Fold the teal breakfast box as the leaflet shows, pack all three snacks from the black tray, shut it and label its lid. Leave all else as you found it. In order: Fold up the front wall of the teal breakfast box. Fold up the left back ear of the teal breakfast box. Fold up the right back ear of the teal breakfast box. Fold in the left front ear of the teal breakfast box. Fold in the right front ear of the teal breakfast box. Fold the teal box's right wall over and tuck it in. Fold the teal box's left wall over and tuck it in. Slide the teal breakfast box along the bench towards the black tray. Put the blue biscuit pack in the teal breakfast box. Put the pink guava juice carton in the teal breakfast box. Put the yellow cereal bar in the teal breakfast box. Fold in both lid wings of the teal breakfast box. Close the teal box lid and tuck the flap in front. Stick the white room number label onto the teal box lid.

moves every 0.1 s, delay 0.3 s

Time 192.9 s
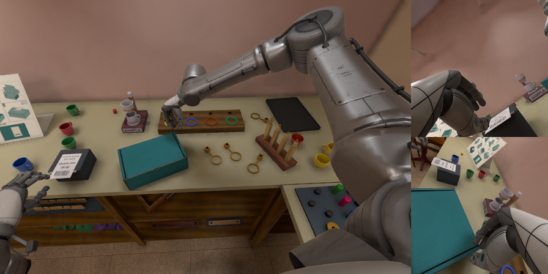C546 R469632389509599486411514543014t516536634i524565635m507566635r489566632e559538353 L365639327494556582504583444022t515468634i525430636m506430635r489430631e400639193 E478546

L500516511
L500529522
L500525529
L500512530t500498500i500502500m500501500r500502500
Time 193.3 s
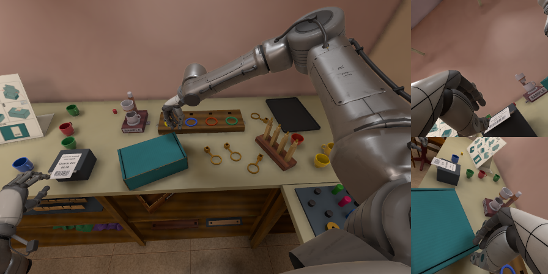C546 R469632389509599486411514543014t516536634i524565635m507566635r489566632e559538353 L365640328494556582504583444022t515468634i525430636m506430635r489430631e400639193 E478546

R501499499 L500503522t501495500i500506500m500504500r500505500
L500499513r500505500
L500498505t501496500i500506500m500504500r500505500
Lt501496500i500506500m500504500r500505500
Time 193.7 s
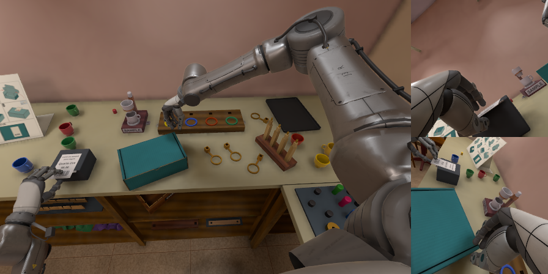C546 R469632389509599486411514543014t516536634i524565635m507566635r489566632e559538353 L365649340494556583504583444020t516467634i525431636m506431635r489431631e405643207 E478546

Li500506500m500504500r500505500
L500498499t501496500i500506499m500504500r500505500
Lt501496500i500505499m500504500r500505500
L501498499i500501499m500505500r500505500
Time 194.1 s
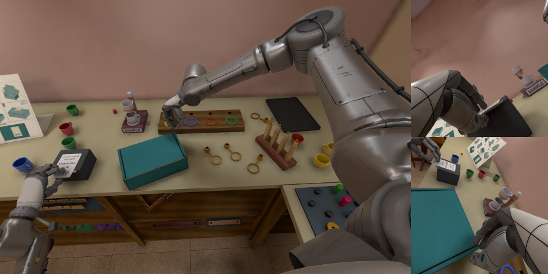C546 R469632389509599486411514543014t516536634i524565635m507566635r489566632e559538353 L365649343494556583504583444010t516462634i525438636m506435635r489436631e405643211 E478546

L501498499t500501500i500501500m500505500
L501497499m500505500
L501495497t500495498i499503499m500500499r500503500
L501493495501500499500t501486496i498507497m500501498
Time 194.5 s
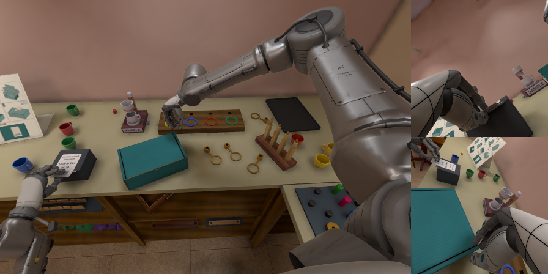C546 R469632389509599486411514543014t516536634i524565635m507566635r489566632e559538353 L365649342494556582504583444001t517459634i525442635m506441635r489443632e404643211 E478546

L501488492t502480493i498510496m500503497
L501481489500500500500t502481493i498511495m500505497r500504498
L501471489t501484494m500506497r500505497
L502462490t501485494r500503499
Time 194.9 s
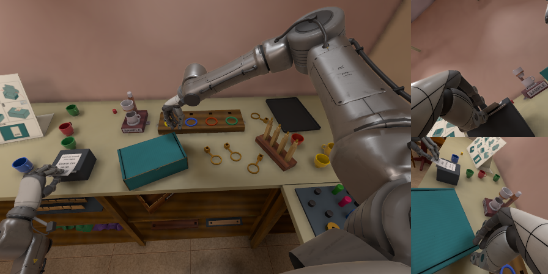C546 R469632389509599486411514543014t516536634i524565635m507566635r489566632e559538353 L365647341494556583505583444000t517457634i524443635m506442635r489445632e404642209 E478546

L501451491t501485494
L501447492t500485494
L502464494t500485494r500499500
Lt500485494
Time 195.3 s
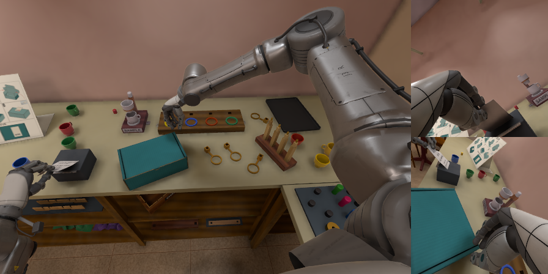C546 R469632389509599486411514543014t516536634i524565635m507566635r489566632e559538353 L365633337494556582504583444000t518455633i525444635m507442634r489450630e395638202 E478546

Lt500485494
Lt500485494r500501500
Lt500485494
Lt500485494
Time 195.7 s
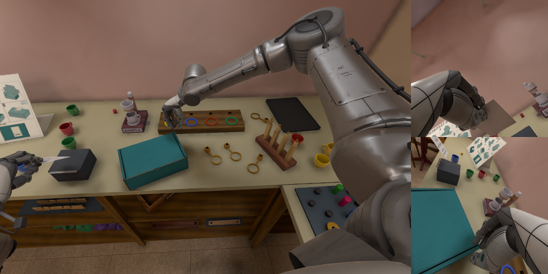C546 R469632389509599486411514543014t516536634i524565635m507566635r489566632e559538353 L365621335494556583504583444000t518455633i525444635m507442634r489449630e382628196 E478546

L501498499t500485494r500499500
Lt500485494
Lt500485494
Lt500485494r500501500
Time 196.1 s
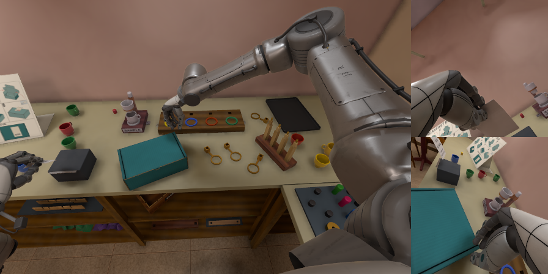C546 R469632389509599486411514543014t516536634i524565635m507566635r489566632e559538353 L365621335494556583504583444000t518455633i525444635m507442634r489450630e383629197 E478546

Lt500485494
Lt499485494
R500499498 L515499504500499500500t499485494r500499500
R500499497 L539501512501497500500t499485494m499505498
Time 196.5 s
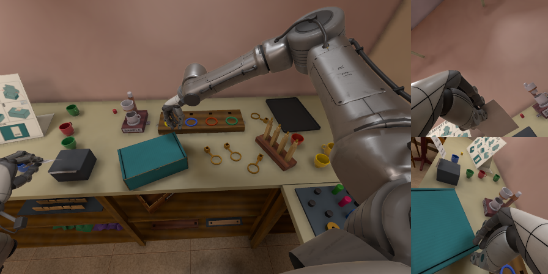C546 R469632389509599486411514543014t516536634i524565635m507566635r489566632e559538353 L365621335494556583504583444000t518455633i525444635m507442634r489449631e383629196 E478546

R500499496 L557502518502496501500t499485494
R500499496 L563502520502496502500t499485494r500501500e523518523
R499498496500499500500 L563501520501496502500t499485494e524516525
R498498495 L561502519501496502500t499485494e530518528
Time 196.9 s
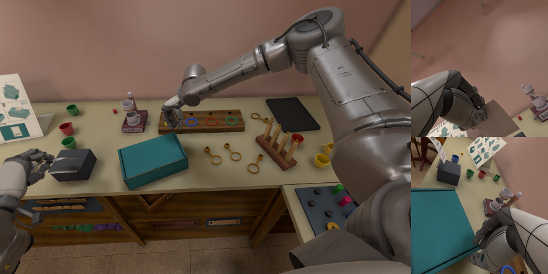C546 R469632389509599486411514543014t516536634i524565635m507566635r489566632e560538353 L376622339492555583506583445000t518455633i525444635m506442635r489449630e385631198 E478546

R498499495 L561503519502497503500t499485494r500499500e537520529
R499499495 L561502519502497504500t499485494
R499499496 L561502519501496503500t499485494r500499500
R499499496500499500500 L562502520501495503500t498485494r500501500e549513531
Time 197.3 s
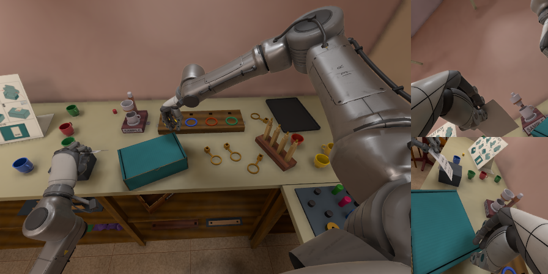C546 R468631387509599486410514542014t516536634i524565635m507566635r489566632e559537353 L402623348484553583507585447000t518455633i525444635m506442635r489450630e397639208 E478546

R499499495 L562502520502494503500t498486494e531504535
R498498495 L561503520502494503500t498486494e511495542
R498498495 L555503518502492503500t498486494r500499500e505491546
R498499495 L547503515503490503500t498485494i498510496e515492544
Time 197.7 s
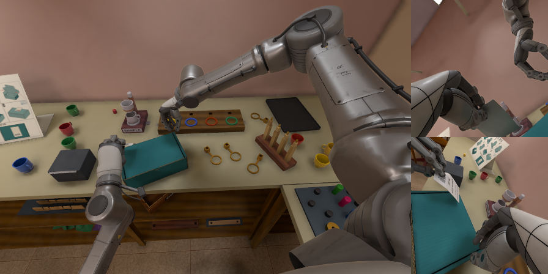C546 R467631386509599486410514541014t516536634i524565635m507566635r489566632e558537353 L428624357475550583506586450000t518455633i525444635m506442635r489449631e417646221 E478546

R498499496 L533501510503491503500t498485494e520495530
L516499503t498485495r500501500
L503499499t498485495
Lt497485495
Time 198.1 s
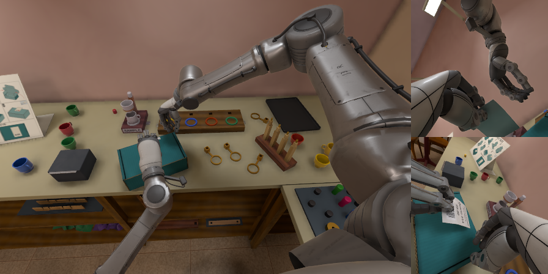C546 R466631384509599486410514541014t516536634i524565635m507566635r489566632e558537353 L450626364462545581508589455000t518455633i525444635m506443635r489448631e424644238 E478546

Lt497485494
Lt497485494
Lt497485494
R500499498 L499499499t497486494
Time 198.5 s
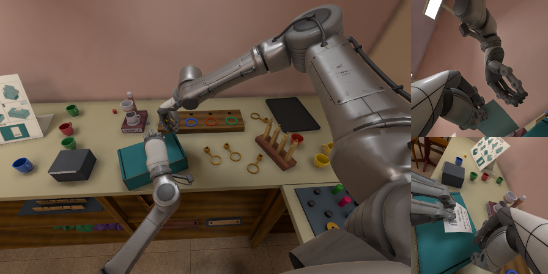C546 R466631384509599486410514541014t516536634i524565635m507566635r489566632e558537353 L452626365460544580509589455000t518455634i525444635m506442635r489449631e427644242 E478546

Lt497486494
R499499498 Lt497486494
Lt497485494r500499500
Lt497485494
L499501499501499499500t496485494
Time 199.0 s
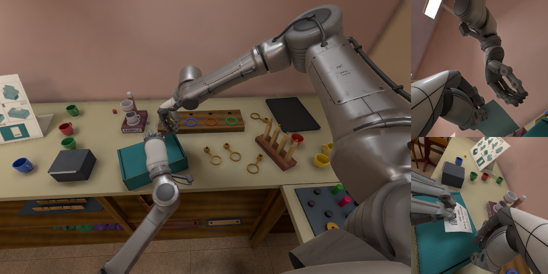C546 R466631384509599486410514541014t516536634i524565635m507566635r489566632e558537353 L452626365460544580508589455000t518455633i525444635m506442635r489450631e427644241 E478546

L498508498503496495500t496486494r500501500
L497514497505494491500t496486494
L498513497504495493500t496486494
R498500497 L499510497502498497500t496485495
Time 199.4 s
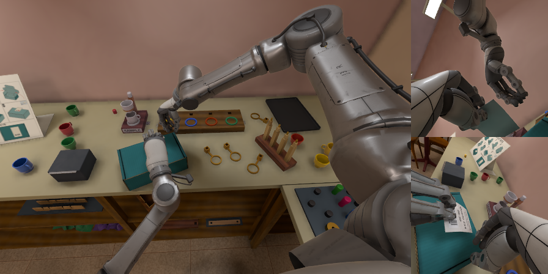C546 R465631384509599486410514541014t516536634i524565635m507566635r489566632e558537353 L452626365460544580509589456000t518455633i525444635m506442635r489449631e427644241 E478546

R487506491 L502510495t496485494r500499500
R474513485501499500500 L503512492t496485494
R467517480 L503514490t496485494i498511496
R466517479e471516501 L503516490t496485494r500501500
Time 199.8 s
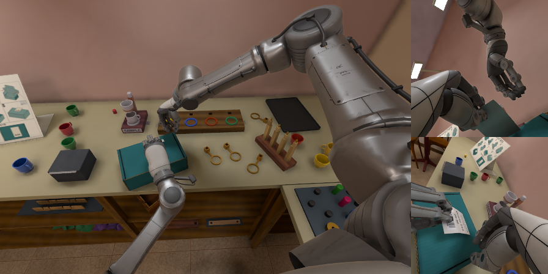C546 R465631384509599486410514541014t516536634i524565635m507566635r489566632e557537353 L451632364459544580520590461000t518455633i525444635m506443635r489450631e430644241 E478546

R472517482 L503516492t495485494
R480517486 L502514493t495485494
R489515492 L501509496t495485494
R496513496 L501503498t495485494r500499500
